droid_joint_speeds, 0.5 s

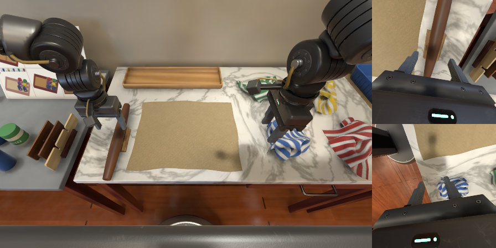R joints 123 36 -109 139 -70 18 -77, 378 -225 1012, 0 0 -100, 100 -1 0, 49. L joints 110 36 -119 121 -67 6 -9, 455 256 919, -1 0 -100, 0 100 0, 75. Torso joints 706. Base. Head 0 54. Camera 123 0 1392, 58 0 -81, 0 -100 0

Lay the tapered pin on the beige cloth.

[0.00, 0.00, 0.00, 0.00, 0.00, 0.00, 0.00, 0.55, -0.19, -0.04, -0.10, -0.08, 0.12, -0.21, -0.06, 0.38, 0.000, 0.000, 0.000, 0.000, 0.00, 0.00]
